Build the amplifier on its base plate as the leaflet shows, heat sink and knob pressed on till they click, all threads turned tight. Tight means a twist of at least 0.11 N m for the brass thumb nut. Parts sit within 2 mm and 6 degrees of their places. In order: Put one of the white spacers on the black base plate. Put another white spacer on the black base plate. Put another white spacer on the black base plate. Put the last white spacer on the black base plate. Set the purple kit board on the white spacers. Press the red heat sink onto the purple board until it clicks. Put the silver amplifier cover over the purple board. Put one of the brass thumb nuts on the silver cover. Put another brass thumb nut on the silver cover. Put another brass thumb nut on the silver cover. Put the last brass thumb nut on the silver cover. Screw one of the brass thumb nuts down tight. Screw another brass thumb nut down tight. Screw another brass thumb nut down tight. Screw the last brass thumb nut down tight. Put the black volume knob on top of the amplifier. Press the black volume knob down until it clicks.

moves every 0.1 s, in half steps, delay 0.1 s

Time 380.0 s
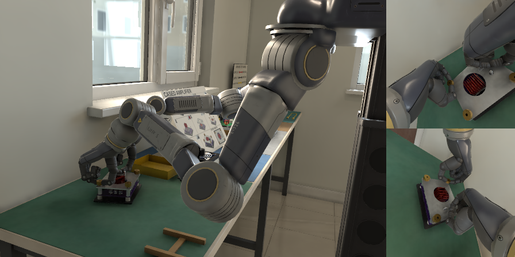C512 R448585481493599492430490429000t517540604i520551606m507545563r490543556l478542551e535535542 L440583455500600500597500477004t517468607i518443609m507456569r491459561l479460556e511555388

Lt498490496
Lt498490496i502509496
Lt499490496
Lt500489496
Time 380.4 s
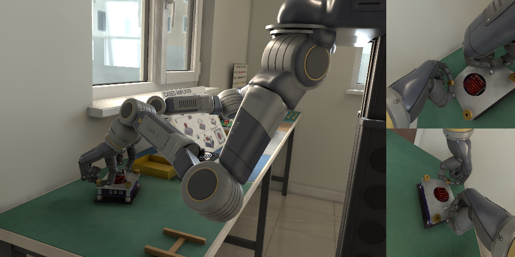C512 R448585481493599492430490429000t517540604i520551606m507545563r490543556l478542551e535535542 L440583455500600500597500477002t513467607i523444608m507456570r491459562l479460556e511555388

Li499508496
Lt497498500i502500500
Lt496501500i503497500
Li503496500
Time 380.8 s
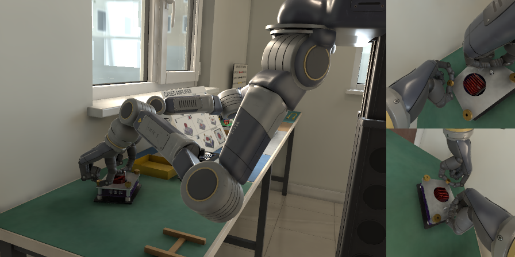C512 R448585481493599492430490429000t517540604i520551606m507545563r490543556l478542551e535535542 L440583455500600500597500477000t509466607i527445608m507456570r491459562l479460556e511555388

Lt501502499i500496500
Lt506503499i495496500
Lt510503500i491496500
Lt510502500i491497500
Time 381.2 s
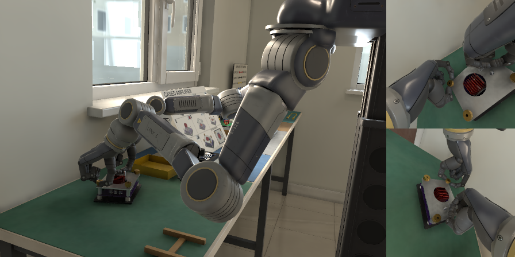C512 R448585481493599492430490429000t517540604i520551606m507545563r490543556l478542551e535535542 L440583455500600500597500477005t509468606i526440608m507456570r491459562l479460556e510555388

Lt506499500i495501500
Lt503495498i499507498
Lt501491497i502511497
Lt499491497i502510497
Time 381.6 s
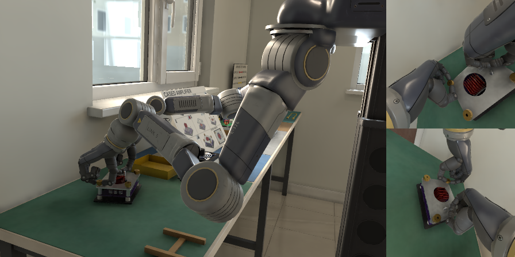C512 R448585481493599492430490429000t517540604i520551606m507545563r490543556l478542551e535535542 L440583455500600500597500477006t518469606i518440608m507456570r491459562l479460556e511555388

hold
Lt499491497
Lt499491496
Lt498490496i502508496
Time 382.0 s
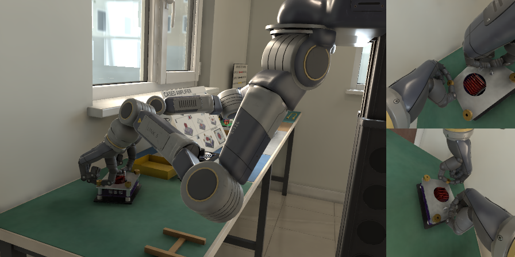C512 R448585481493599492430490429000t517540604i520551606m507545563r490543556l478542551e535535542 L440583455500600500597500477004t516468607i519443609m507456570r491459562l479460556e511555388

Lt498490496
Li502509496
Lt500489496
Lt500489496
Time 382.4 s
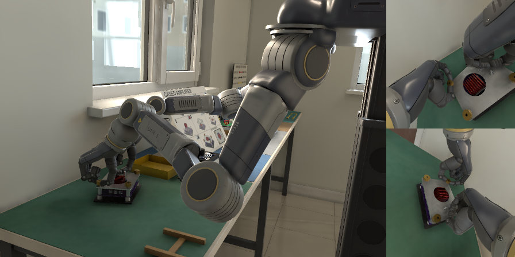C512 R448585481493599492430490429000t517540604i520551606m507545563r490543556l478542551e535535542 L440583455500600500597500477002t512467607i523444608m507456570r491459562l479460556e511555388

Lt498497500i503501500
Lt497500500i504499500
Lt497501499i504497500
Lt499501499i501496500
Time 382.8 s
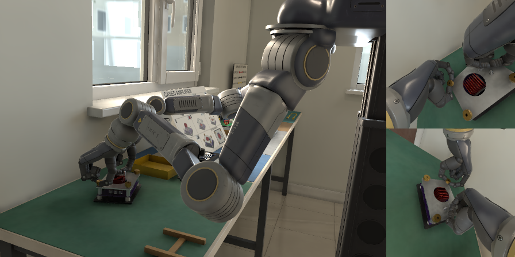C512 R448585481493599492430490429000t517540604i520551606m507545563r490543556l478542551e535535542 L440583455500600500597500477001t508466607i527444609m507456570r491459562l479460556e511555388

Lt504502499i497495500
Lt508503500i492496500
Lt511503500i491497500
Lt508501500i494500500
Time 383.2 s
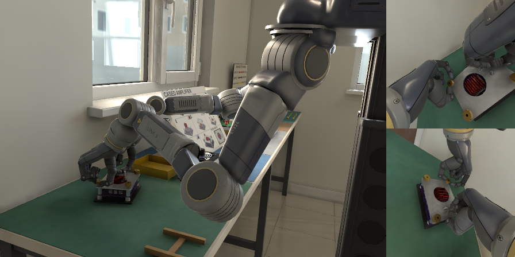C512 R448585481493599492430490429000t517540604i520551606m507545563r490543556l478542551e535535542 L440583454500600500597500477007t513469606i522438609m507456570r491459562l479460556e511555388

Lt505496499i498505499
Lt501492498i500509498
Lt500490497i501510497
Lt498491497
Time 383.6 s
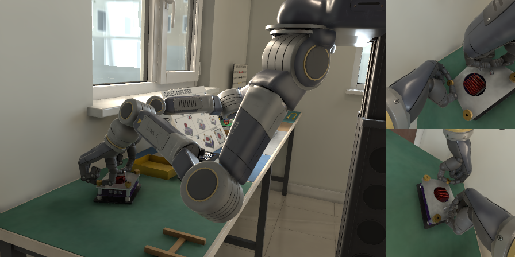C512 R448585481493599492430490429000t517540604i520551606m507545563r490543556l478542551e535535542 L440583455500600500597500477004t519468607i518442608m507456570r491459562l479460556e511555388

Li502508496
hold
Lt498491496
Lt498490496i502508496
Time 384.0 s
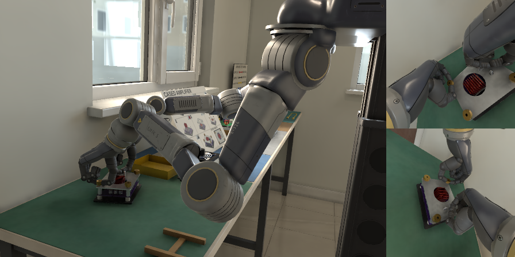C512 R448585481493599492430490429000t517540604i520551606m507545563r490543556l478542551e535535542 L440583455500600500597500477003t516468607i519443609m507456570r491459562l479460556e511555388

Lt498490496i502509496
Lt499489496i502509496
hold
Li499508496
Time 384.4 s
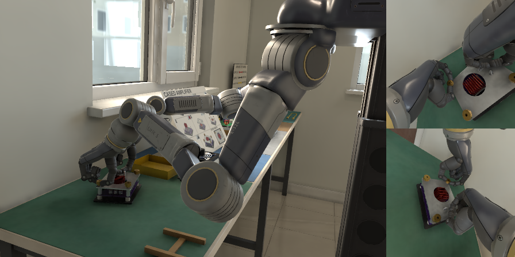C512 R448585481493599492430490429000t517540604i520551606m507545563r490543556l478542551e535535542 L440583455500600500597500477001t511466607i524445608m507456570r491459562l479460556e511555388

Lt498499500i503500500
Lt496501499i504497500
Li503496500
Lt502502499i499495500
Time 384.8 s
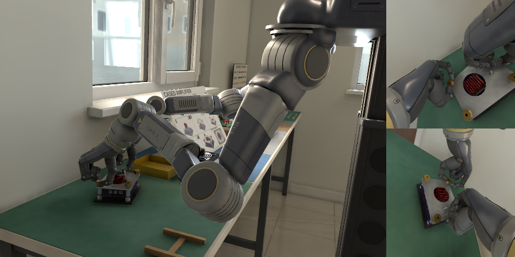C512 R448585481493599492430490429000t517540604i520551606m507545563r490543556l478542551e535535542 L440583455500600500597500477002t507466607i528444608m507456570r491459562l479460556e511555388

Lt507503500i494495500
Lt511503500i491496500
Lt509501500i492499500
Lt506498499i496503499
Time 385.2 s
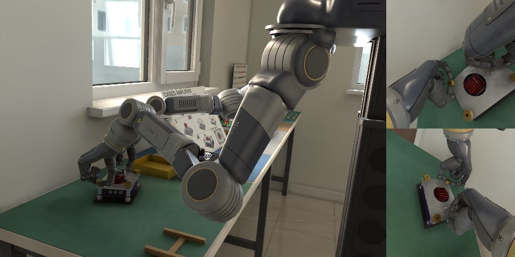C512 R448585481493599492430490429000t517540604i520551606m507545563r490543556l478542551e535535542 L440583454500600500597500477008t513469606i522438608m507456570r491459562l479460556e510555388

Lt502494498i499508498
Lt501491497i502510497
Lt499491498i502509498
Li501508497
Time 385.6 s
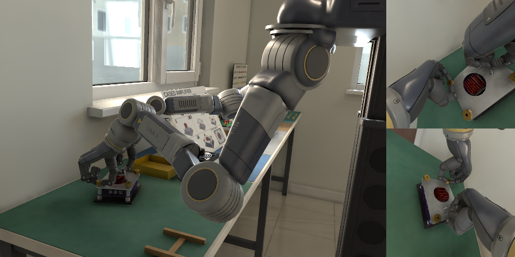C512 R448585481493599492430490429000t517540604i520551606m507545563r490543556l478542551e535535542 L440583454500600500597500477004t518468606i519443608m507456570r491459562l479460556e511555388

Lt499491497
Lt499491496i502508496
Lt498490496
Lt498490496i503508496
